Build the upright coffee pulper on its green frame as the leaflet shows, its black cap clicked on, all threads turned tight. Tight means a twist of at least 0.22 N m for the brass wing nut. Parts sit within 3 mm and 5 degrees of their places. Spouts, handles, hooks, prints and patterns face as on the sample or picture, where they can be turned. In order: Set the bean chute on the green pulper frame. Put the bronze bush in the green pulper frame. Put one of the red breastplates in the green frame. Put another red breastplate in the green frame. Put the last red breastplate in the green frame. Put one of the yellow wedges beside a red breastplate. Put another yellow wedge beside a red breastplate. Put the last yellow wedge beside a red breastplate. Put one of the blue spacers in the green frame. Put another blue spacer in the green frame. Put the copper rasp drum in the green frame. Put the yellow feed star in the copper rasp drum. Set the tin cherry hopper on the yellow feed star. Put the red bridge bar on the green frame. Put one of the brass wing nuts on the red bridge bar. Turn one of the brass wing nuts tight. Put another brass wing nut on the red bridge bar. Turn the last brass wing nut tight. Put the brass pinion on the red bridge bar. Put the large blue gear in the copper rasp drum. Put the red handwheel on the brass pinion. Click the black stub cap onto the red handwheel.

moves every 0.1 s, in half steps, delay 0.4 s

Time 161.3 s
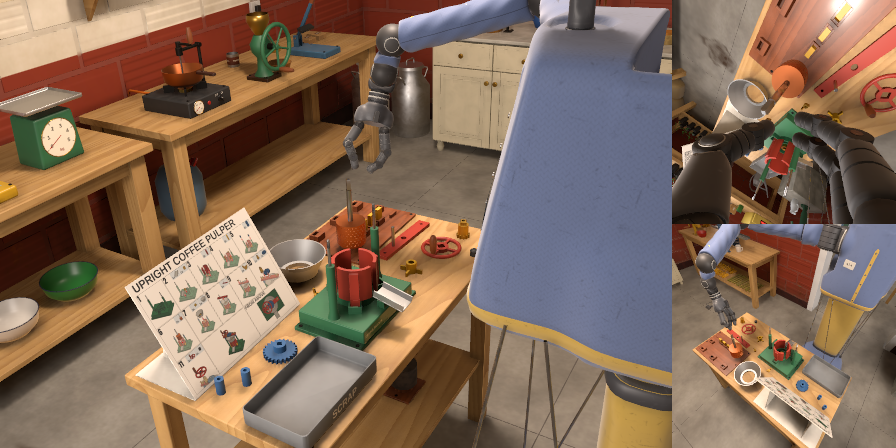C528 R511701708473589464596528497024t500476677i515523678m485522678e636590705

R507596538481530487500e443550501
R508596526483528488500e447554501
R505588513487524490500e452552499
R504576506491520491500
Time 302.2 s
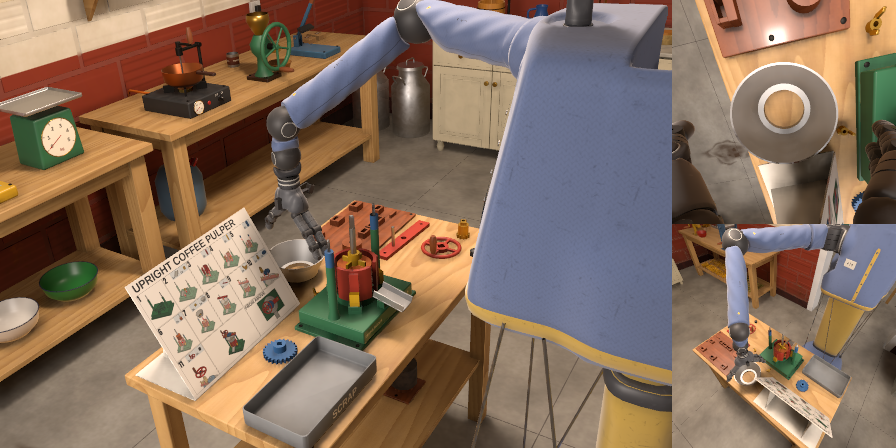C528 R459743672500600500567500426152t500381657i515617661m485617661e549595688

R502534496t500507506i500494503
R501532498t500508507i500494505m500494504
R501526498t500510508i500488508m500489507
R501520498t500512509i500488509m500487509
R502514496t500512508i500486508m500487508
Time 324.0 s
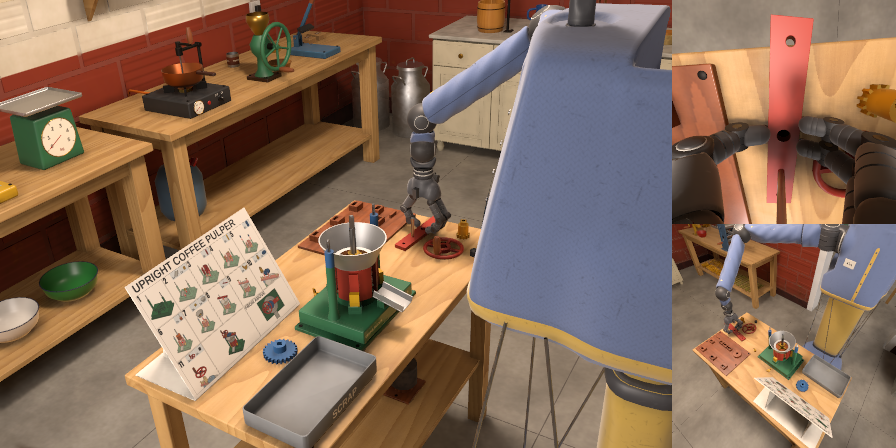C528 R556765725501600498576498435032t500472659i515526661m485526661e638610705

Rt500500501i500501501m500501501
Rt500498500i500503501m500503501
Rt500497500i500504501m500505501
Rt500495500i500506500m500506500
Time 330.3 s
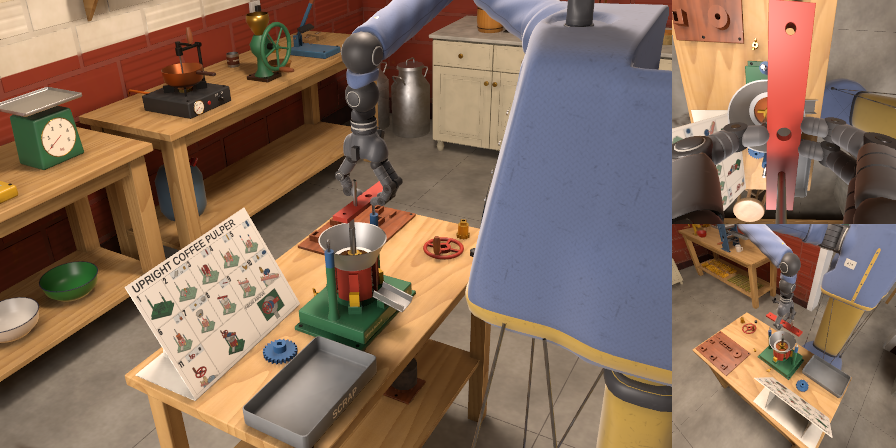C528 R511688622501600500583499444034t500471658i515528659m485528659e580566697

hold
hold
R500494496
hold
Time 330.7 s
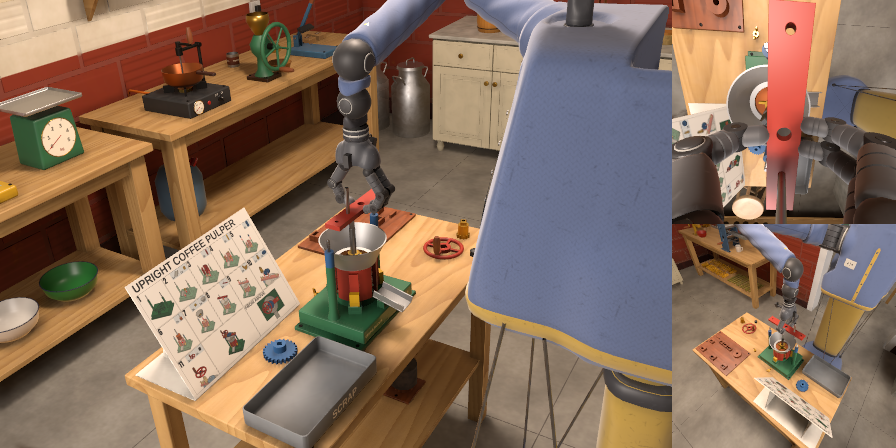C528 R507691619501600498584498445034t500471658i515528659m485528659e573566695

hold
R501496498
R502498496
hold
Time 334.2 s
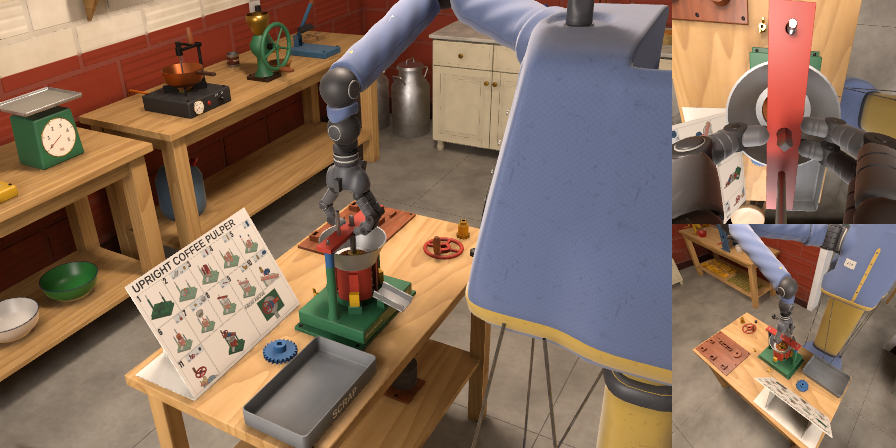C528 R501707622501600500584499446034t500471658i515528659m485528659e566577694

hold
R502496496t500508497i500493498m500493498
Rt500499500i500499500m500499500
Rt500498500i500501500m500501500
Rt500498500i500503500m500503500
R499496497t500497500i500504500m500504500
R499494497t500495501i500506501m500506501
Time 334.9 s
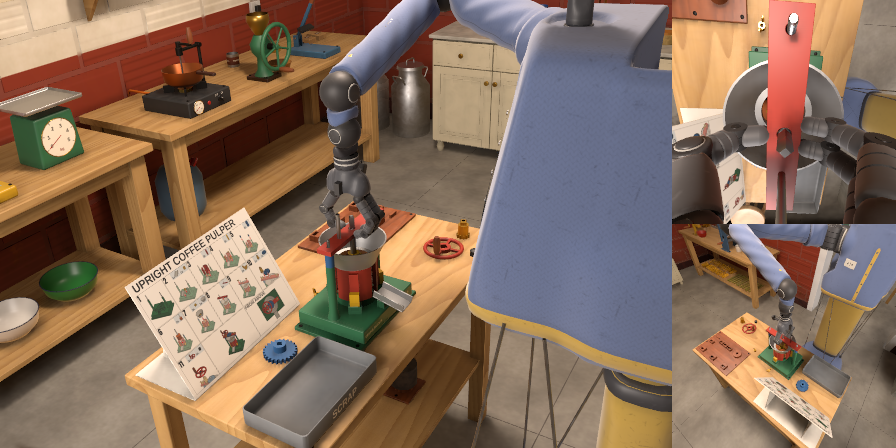C528 R501709622501600500584499446035t500471658i515528660m485528660e565578694

R501488498m500504501
R502482496
R502480496i500501500
R502482496
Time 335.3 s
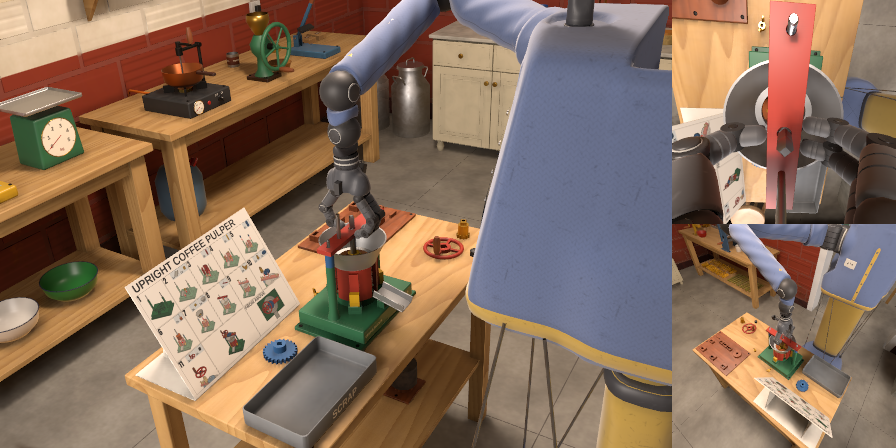C528 R501708622501600500584499446041t500468658i515531660m485531660e565578694

R501486498
hold
hold
hold
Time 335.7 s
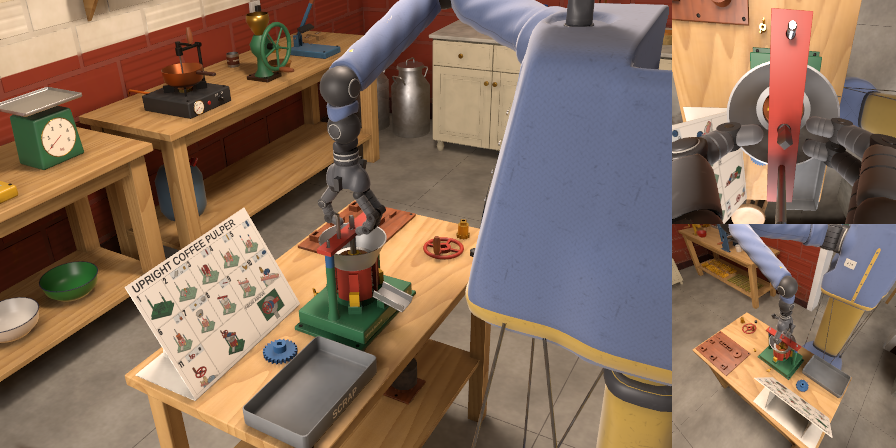C528 R501705622501600500584499446048t500464659i515535661m485534661e566576694

Rt500498502i500502502m500503502
Rt500486512i500514511m500515511
Rt500472518i500534518m500535518
Rt500455516i500542516m500542516
Rt500459506i500536507m500536507
Rt500473500i500520501
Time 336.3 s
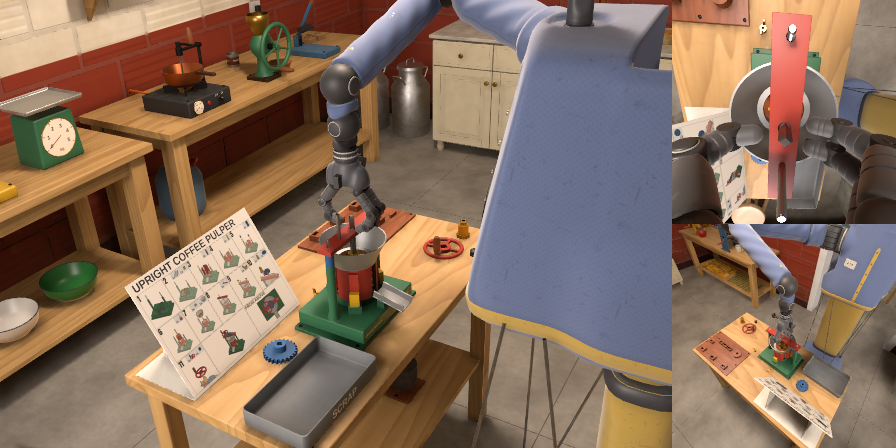C528 R501704622501600500584499446048t500464659i515535661m485534661e567575694

Rt500487497i500513498m500513498
Rt500495499
hold
R500482496t500509500i500491500m500490500e506486501
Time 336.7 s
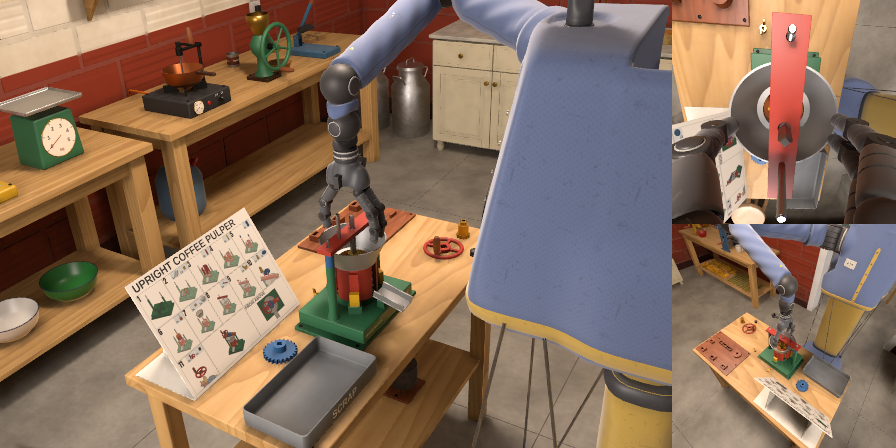C528 R501704622501600500584499446135t500421679i515578680m485578680e567575694

R500454496t500512500i500488500m500487500
R492434503t500511500i500488500m500488500
R479430513t500509499i500490499m500490499
R461444524t500507500i500489500m500489500
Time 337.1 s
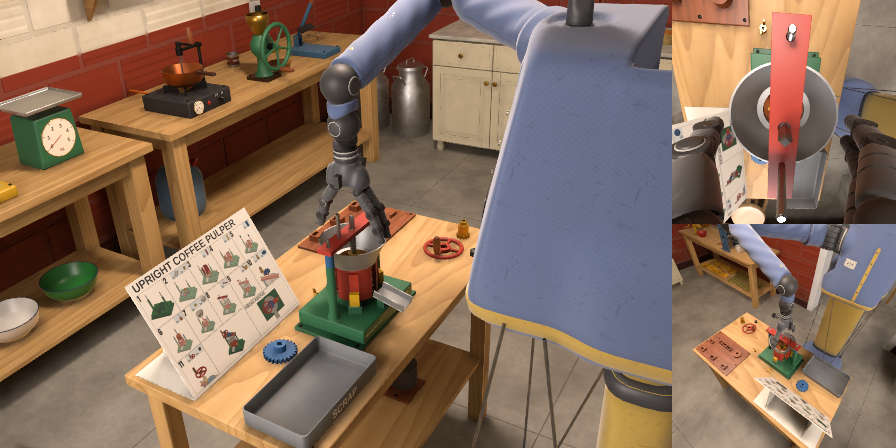C528 R501704622501600500584499446152t500408677i515590678m485591678e567575694

R445466535t500507500i500489500m500488500e496482494
R436486542t500506500i500488500m500488500e486490492
R434498541t500507500i500488500m500488500
R439506539500490500500t500507499i500488500m500488500
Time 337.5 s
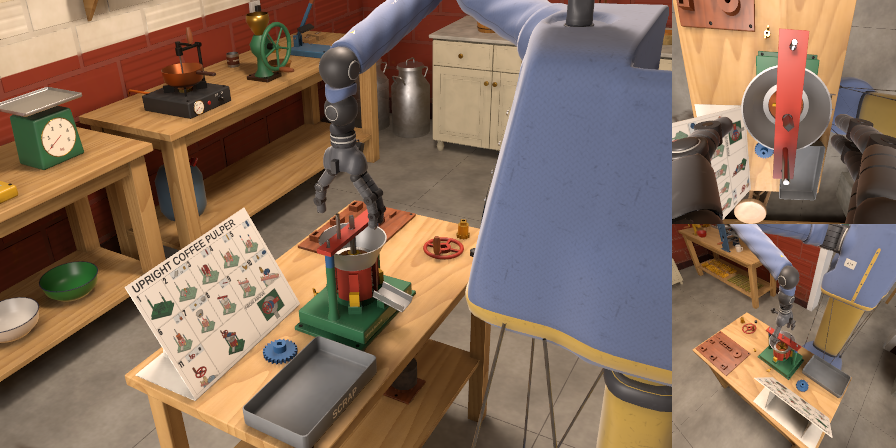C528 R499693623501600500584499446132t500421677i515576678m485576678e569568694

R448514534500472500500t500508499i500488500m500488500
R456520531499458502500t500509500i500488500m500488500
R465526524499454502500t500509500i500488500m500488500e483510495
R472532518497454501500t500510500i500488500m500488500e483512495
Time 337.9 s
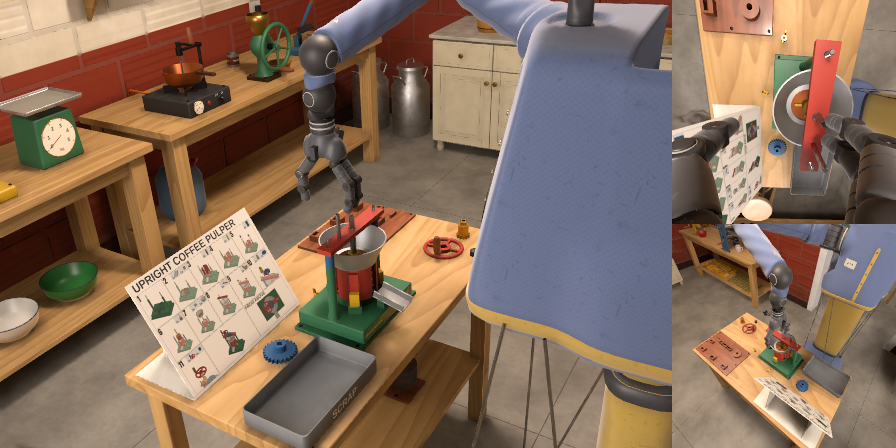C528 R488689631502600499584498446112t500429677i515564678m485563678e566565692

R477536512497454501500t500510500i500488500m500488500e481514494
R483540508497454503500t500510500i500488500m500488500
R486538507498456504500t500512500i500488500m500488500
R490538507498456504500t500512500i500488500m500488500
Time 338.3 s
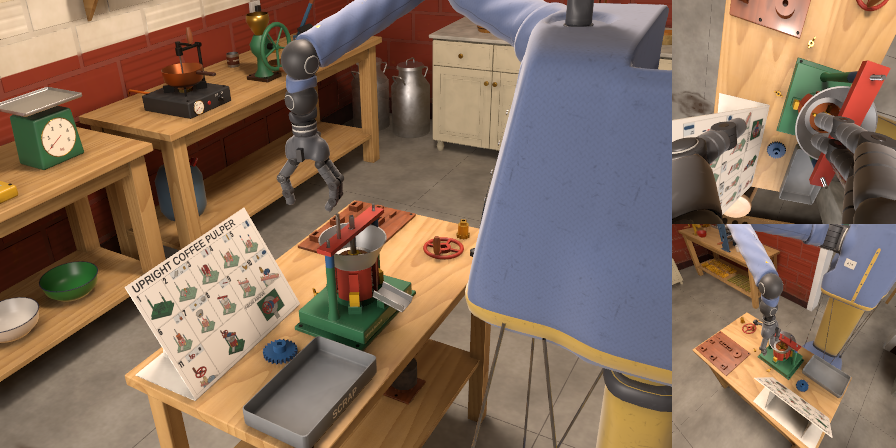C528 R476694639503600498595497469085t500440677i515548678m485547678e562567690

R492540503497454501500t500512500i500488500m500489500
R494542499497454503500t500512500i500495500m500495500
R496544500497454503500t500512500i500495500m500495500
R498544499497456503500t500512500e485518495
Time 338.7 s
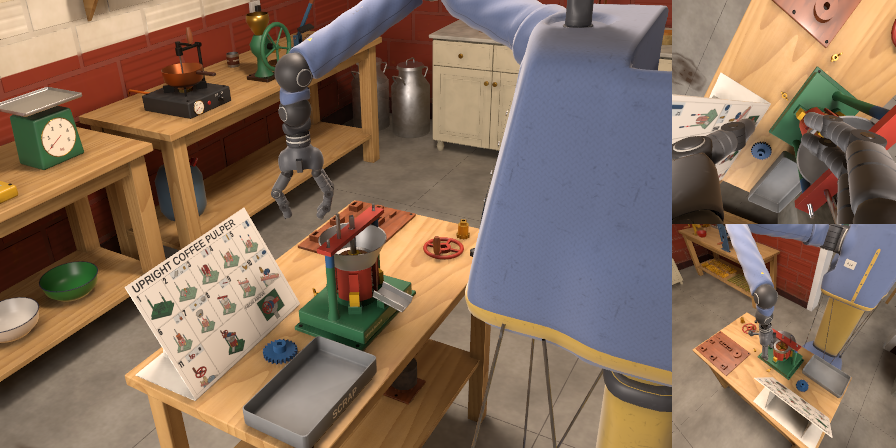C528 R472703642503600496600498502059t500452677i515534678m485533678e558570689

R499546497497456503500t500502499i500497499m500497499
R501548498498454504500t500509497i500491497m500491497
R503552497498454504500t500502500i500499500m500499500
R504560495497462503500t500511497i500494498m500494498e497558507
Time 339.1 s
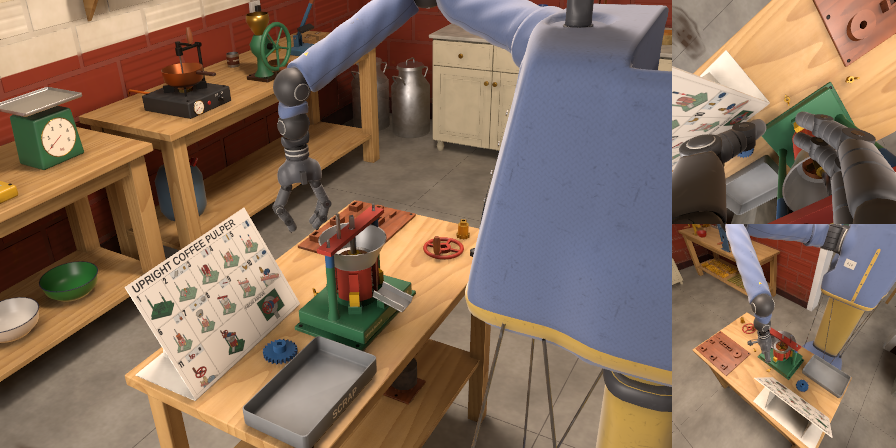C528 R471711643503600495595499531037t500465677i515524678m485524678e555574689

R505568493497476503500t500517494i500489496m500489496e497574507
R508574492499488502500t500499501i500502501m500502501e494570504
R507574490t500495503i500507502m500507502e485556495
R509574489
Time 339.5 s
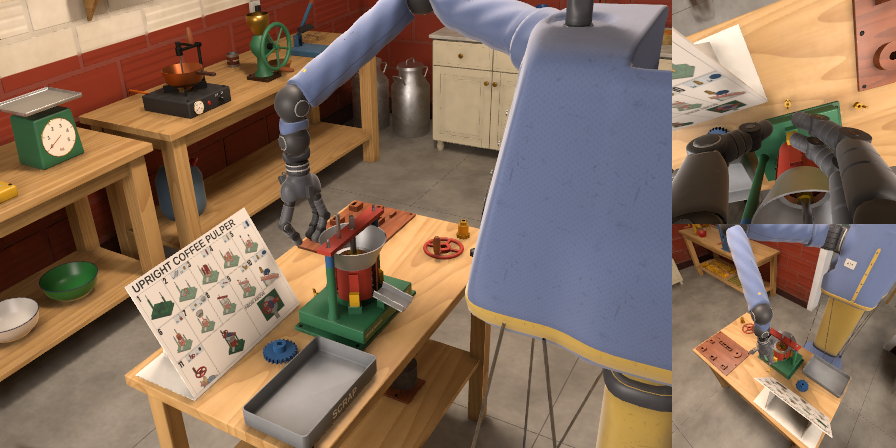C528 R471723643503600493577502564020t500475675i515518677m485518676e551578687

R511572490
R510560491m500502501
R507544494
R504526495
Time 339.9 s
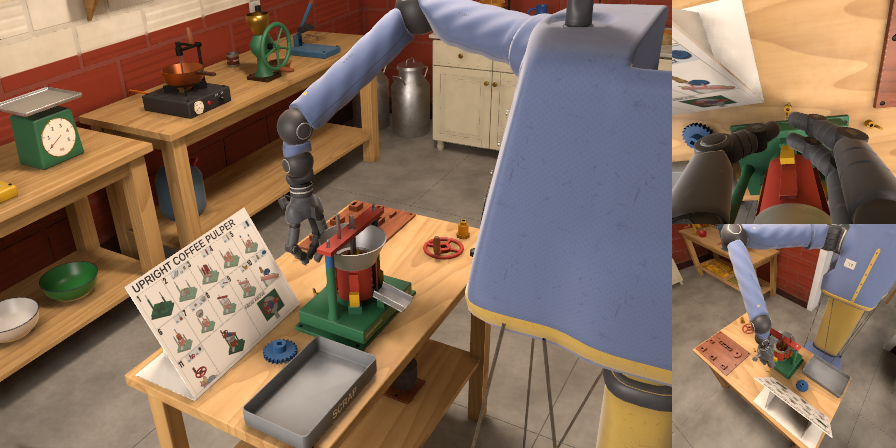C528 R472739642503600492569503573015t500480675i515517677m485517677e550591688

R503514497
hold
hold
hold
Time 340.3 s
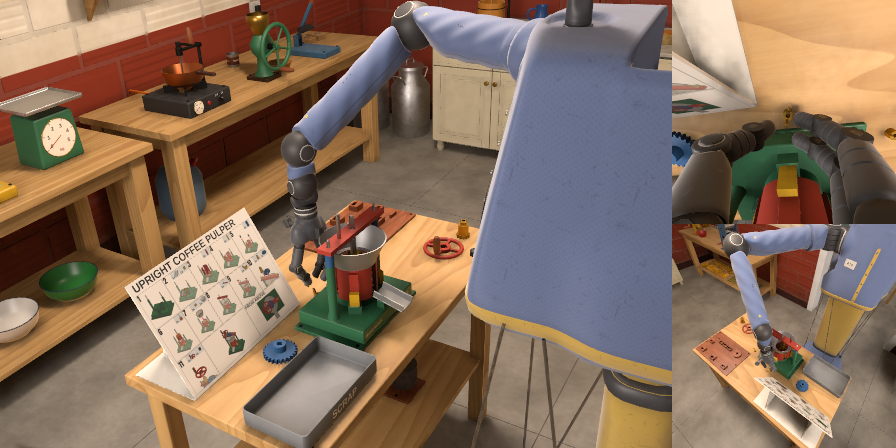C528 R473752641503600492569503573023t500477676i515522678m485522678e547600687

R503510497500498500500
R507524499498498499500
R506534501
R502532501t500503501i500497501m500495500
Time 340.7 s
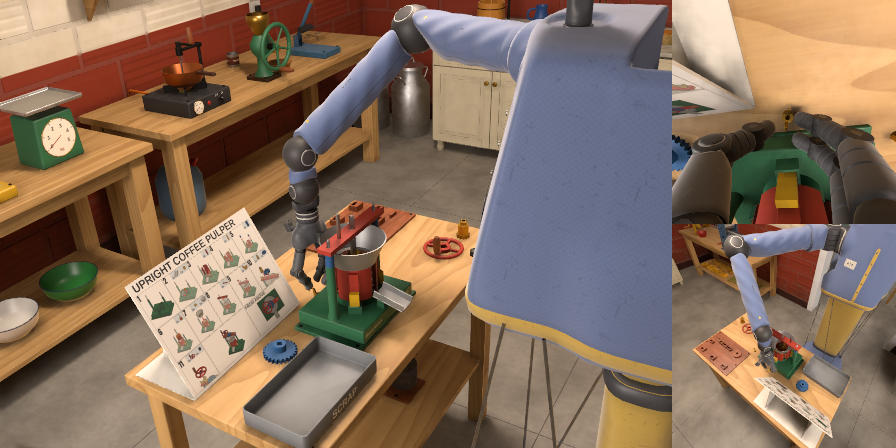C528 R473754640503600492569504573023t500477676i515522678m485522678e547601687

R502528496t500504501i500496501
R502520496t500505500m500495500e504532500
R502512496t500506500i500494500m500495500e511536505
R503508497t500506500i500494500m500495500e515530506
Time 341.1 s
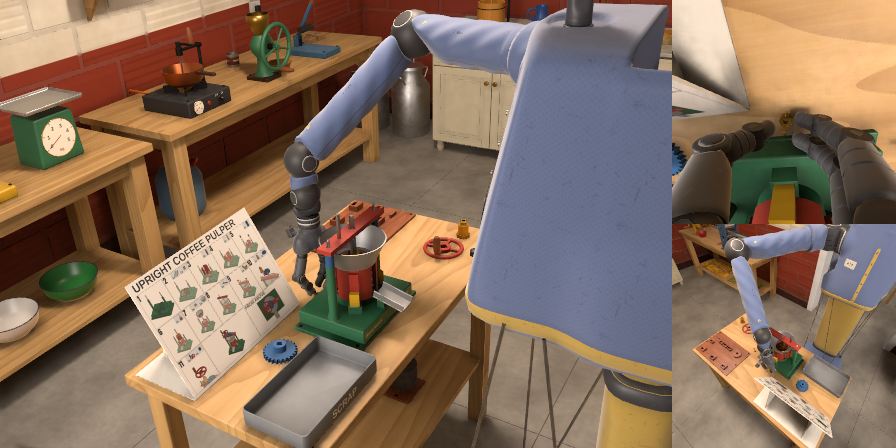C528 R474760641503600491568504573023t500477676i515522678m485522678e547604687

Rt500506500m500495500
Rt500501499i500501500m500494499
Rt500503499i500499500m500499499
Rt500506497i500497499m500497498
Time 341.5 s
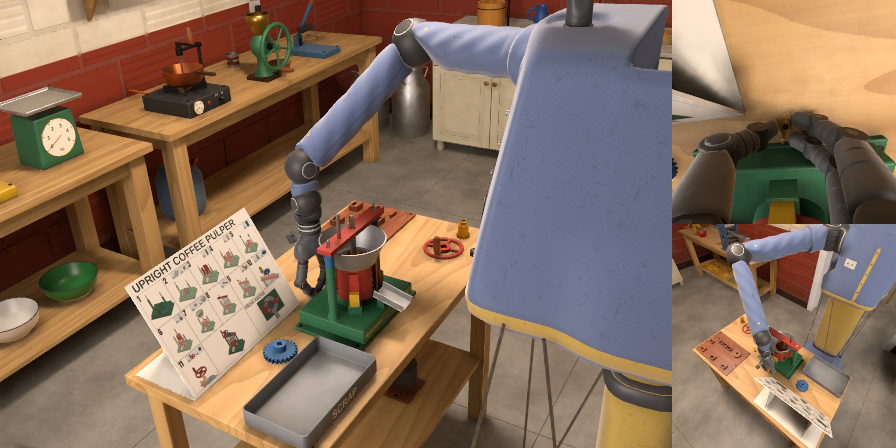C528 R475763641503600492568504573012t500483677i515518678m485516678e548610687

Rt500509497i500494499m500496498
Rt500510496i500492498m500494498
hold
R500502496m500494498
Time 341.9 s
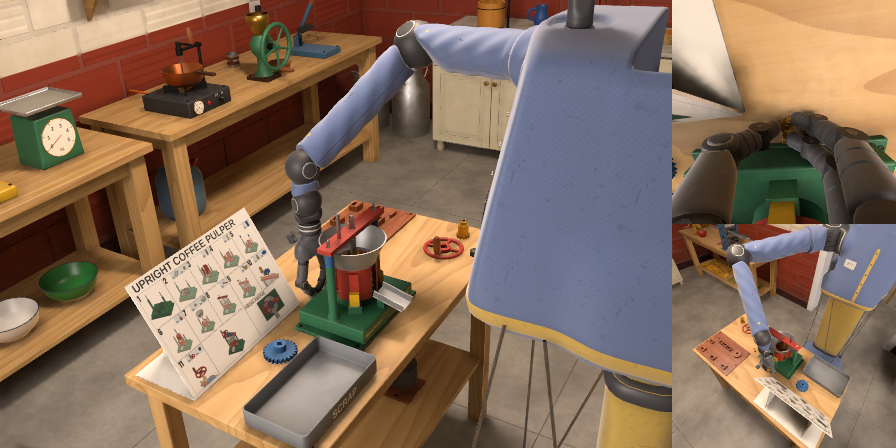C528 R475763641503600492568504573009t500484677i515517677m485513678e548611687

R500496496
R502488496
R501482498i500491498
R501484498t500506498i500493498m500496499
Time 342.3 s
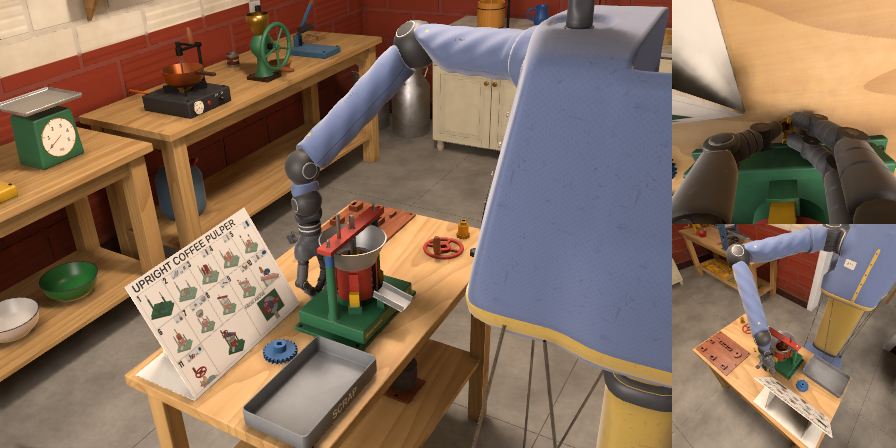C528 R475763641503600492568504573006t500486676i515517677m485513678e548611687

Rt500501500i500499500m500499500
Ri500499499
Rt500501500i500498500m500499500
R501498498t500502499i500497499
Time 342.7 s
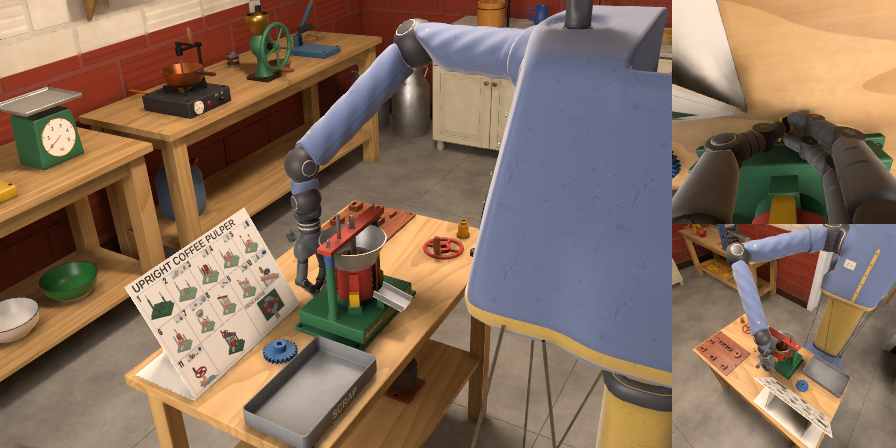C528 R474762641503600492568504573000t500491674i515513677m485509677e549610688

R501506498
R501512498
R501512498t500502499m500499499
R501510498t500501501i500498500m500499500
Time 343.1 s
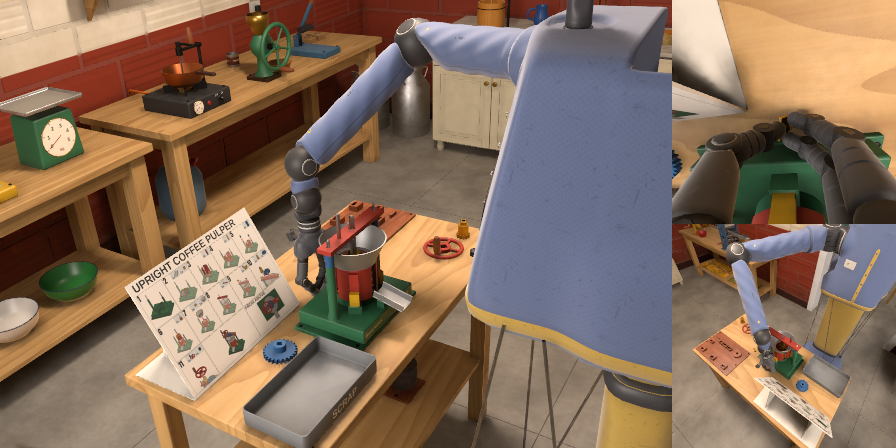C528 R474761641503600492568504573000t500491675i515513677m485509677e549610688

R501510498t500500501
hold
hold
hold
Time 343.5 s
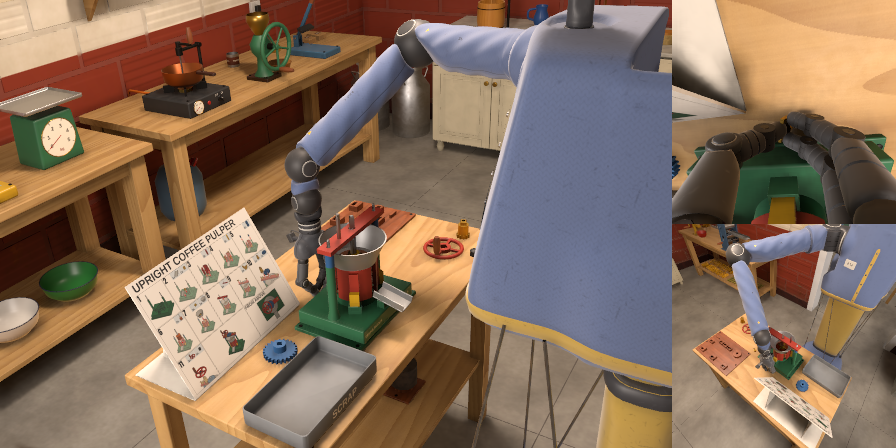C528 R475763641503600492568504573000t500492674i515513677m485509677e549611688

Rt500496501i500500499m500501500
Rt500489502i500505500m500507500
Rt500484503i500508501m500511501
Rt500484503i500508501m500511501
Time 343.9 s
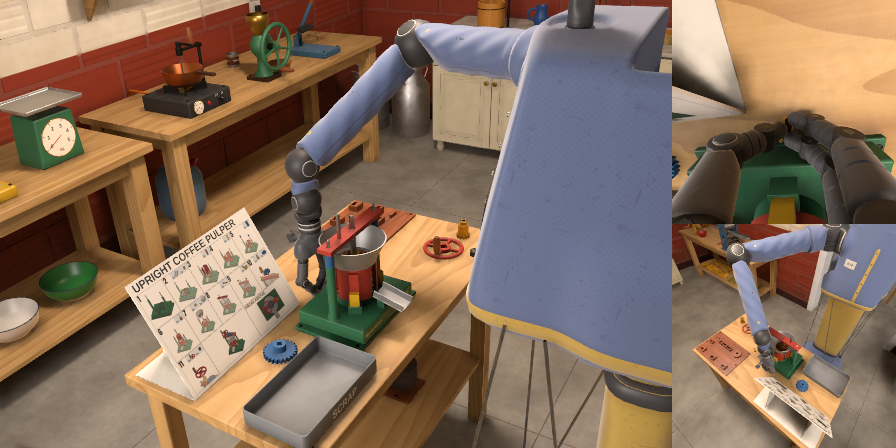C528 R474762641503600491568504573000t500493674i515514678m485510677e549611687

Rt500487502m500507501
hold
Rt500499500i500506502
Rt500502500i500507502
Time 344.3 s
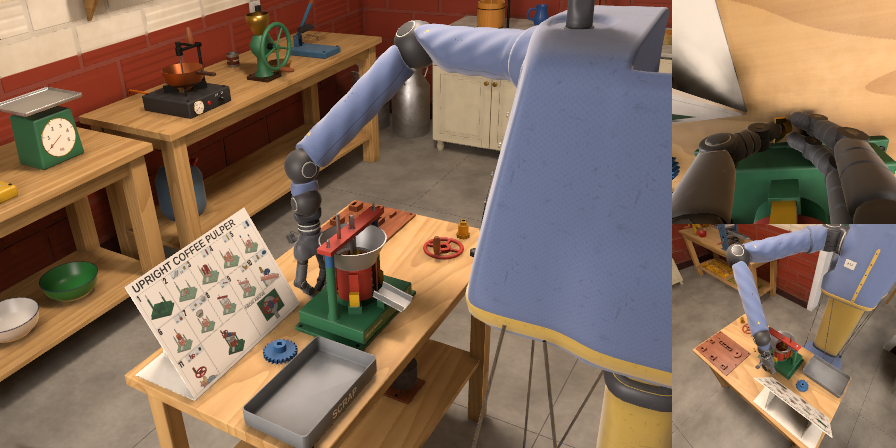C528 R474763641503600491568504573013t500482676i515518677m485517678e549611687

Rt500503500i500508503
Ri500508503
Ri500509503m500502500
hold
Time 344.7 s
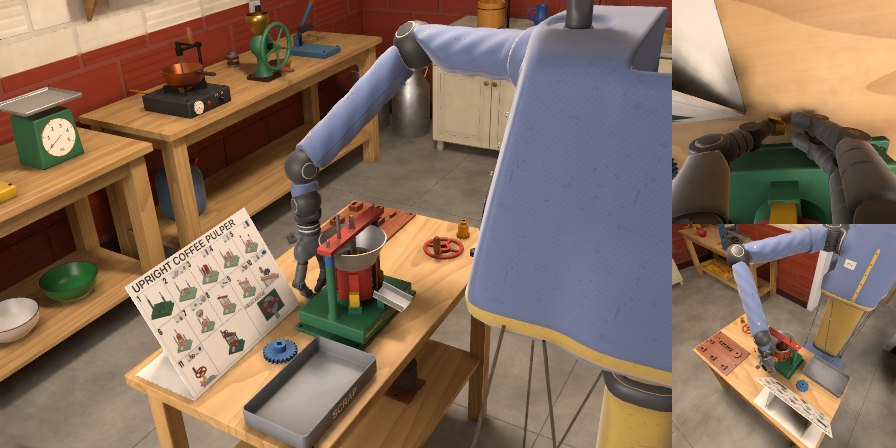C528 R474764641503600492568504573024t500474677i515518676m485521678e549611687

R504502500500502500500i500510503
R511502509500510500500m500501500
R520500520500518500500i500510504
R525502528500524500500
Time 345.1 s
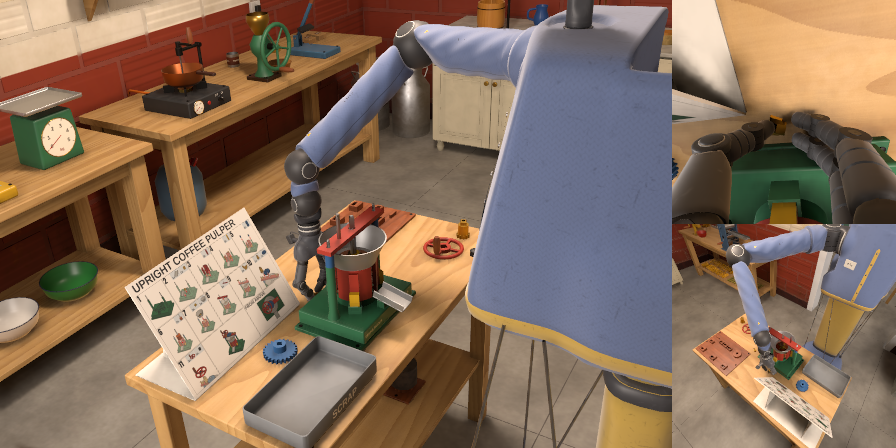C528 R474764641503600492568504573022t500476677i515519677m485522678e549611687

R528502530499528497500
R532504527499528497500i500508503
R532504521500524500500i500507502m500509502
R531506514502518501500m500513503
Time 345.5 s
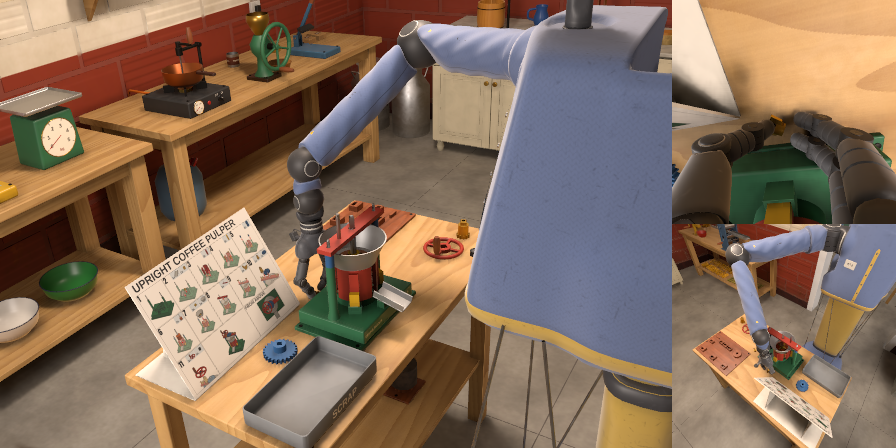C528 R475763643502600492572504569023t500476677i515522678m485520677e551611689

R531506509501514503500i500505501m500518504
R527506503i500503501m500521505
R525506498499506502500i500501500m500524505
Ri500499500m500527506
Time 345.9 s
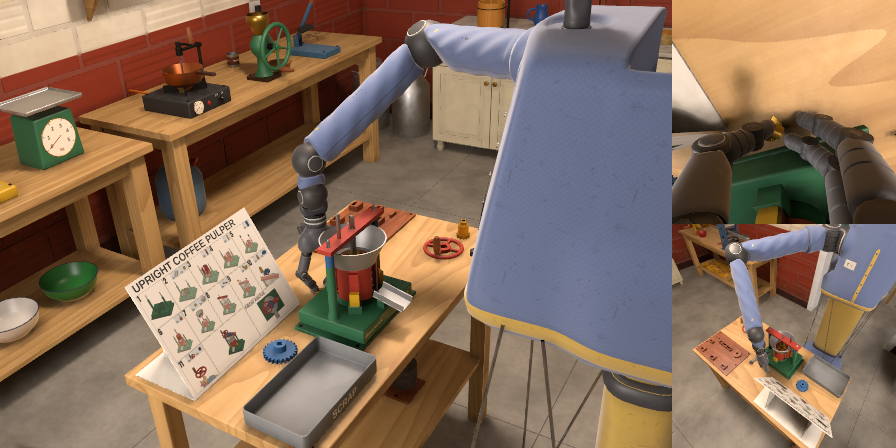C528 R478763649502600491584503555019t500476677i515526680m485510675e557612692

Ri500498500m500529506
Ri500498499m500532505
Ri500497499m500533505
R523506497501500503500i500497499m500534504
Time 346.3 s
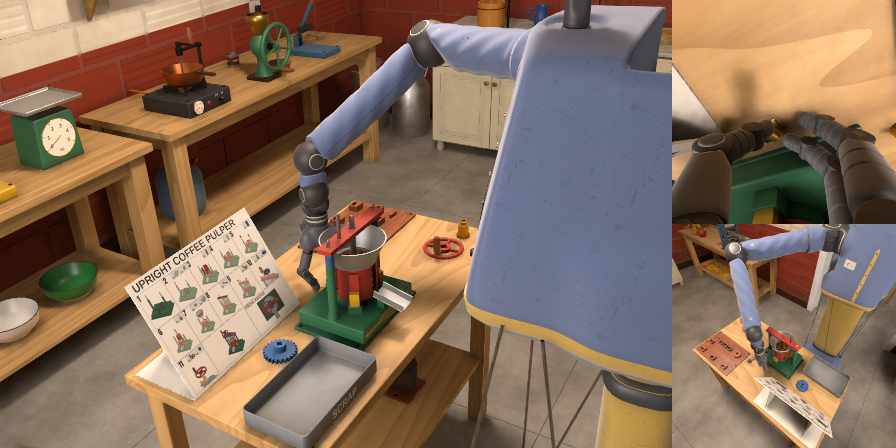C528 R478763651502600491586503552020t500476677i515527680m485509675e559612692

R515496506502490501500i500497499m500534503
R505486519503478497500t500497500i500501499m500535502
R498484530506464492500t500492500i500507499m500534499e457478479
R495488537509454489500e438474468
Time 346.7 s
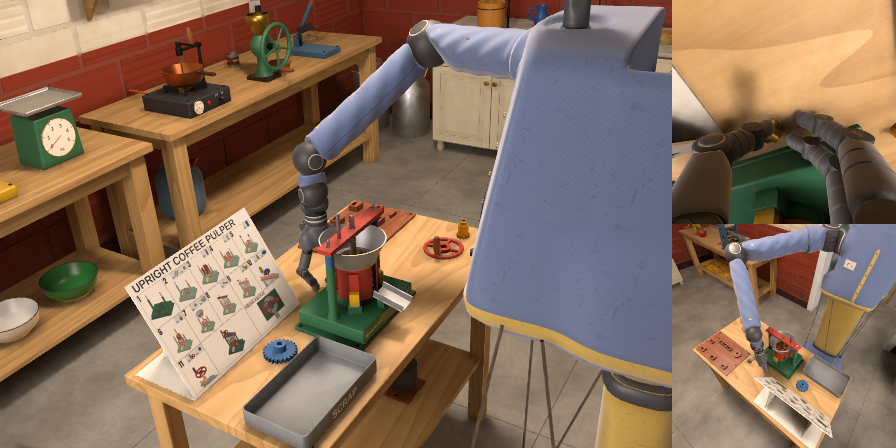C528 R478763651503599490586503552021t500476677i515525679m485515677e558612692

R499496532512450488500m500490499e440486467
R512502523513452486500m500478500e459512475
R516504509509462491500m500477500e478518486
R513506495503474497500m500486499
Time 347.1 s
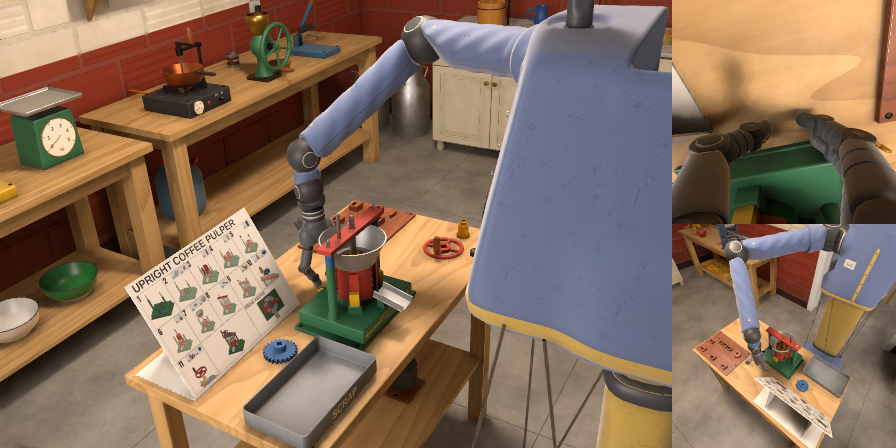C528 R479761656510599494573497568045t500472677i515527678m485552679e554609690

R500504489
R487502485502496501500
R477498483m500499500
R476498481
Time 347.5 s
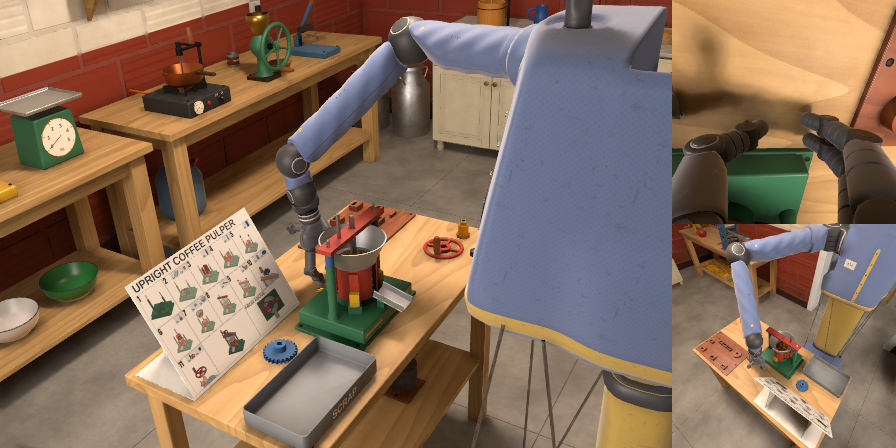C528 R481762661518598504548488587042t500468677i515531678m485535679e546608686

R479498478
R482498477
R485496474
R491494472
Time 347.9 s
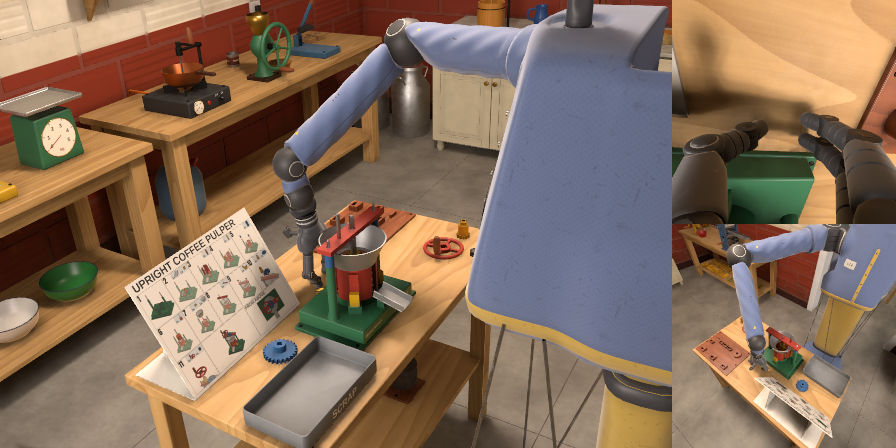C528 R478762658517598505545487588040t500468677i515531678m485531678e543609684

R497486483
R503474497
R520464504
R538462504
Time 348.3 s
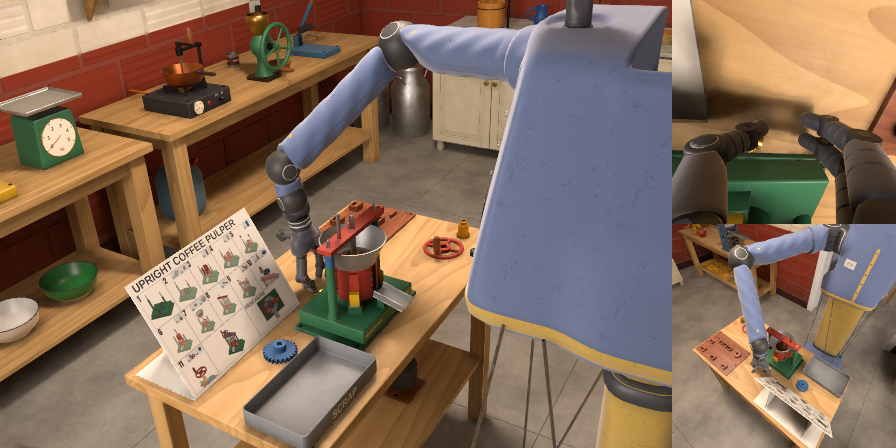C528 R474762654517598505545487588040t500468677i515531678m485531678e539609681

R539468500
R529478498
R516490494
hold
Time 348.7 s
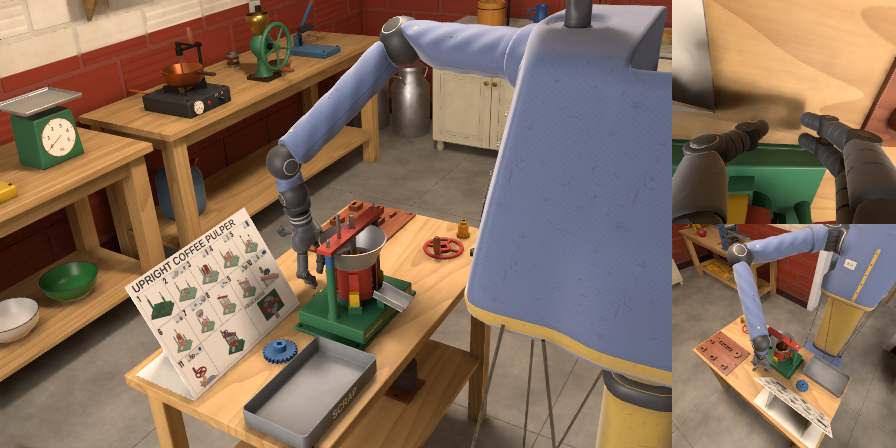C528 R476757653517598505545487588040t500468677i515531678m485531678e540607682

hold
hold
hold
hold
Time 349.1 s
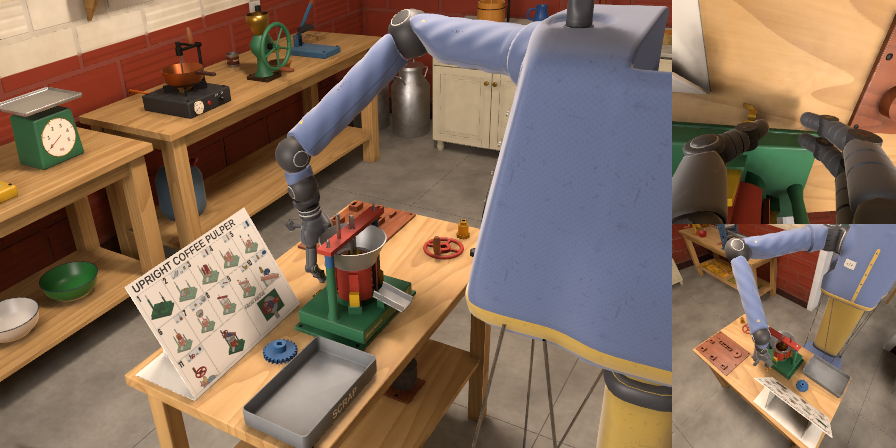C528 R482754653517598505545487588040t500468677i515531678m485531678e545604686

R503496499
hold
hold
R501498498
hold
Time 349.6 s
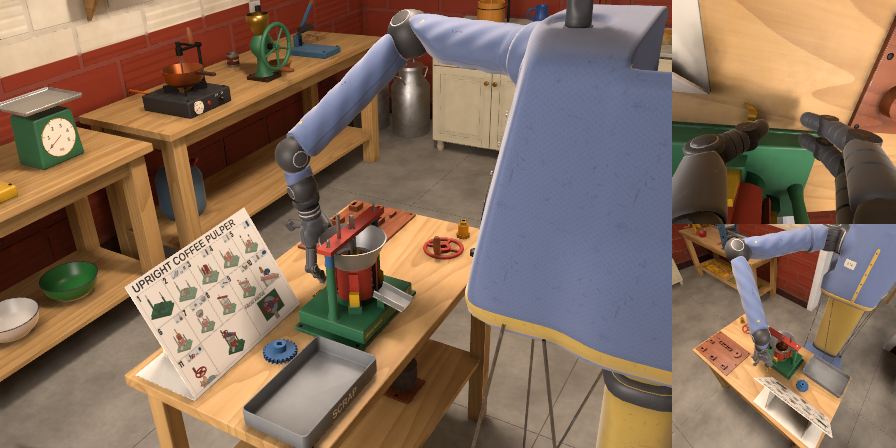C528 R482754653517598505545487588040t500468677i515531678m485531678e545604686

hold
R498508490
R495518482501500498500
R497520483
R497514492
R499510497
R501506498
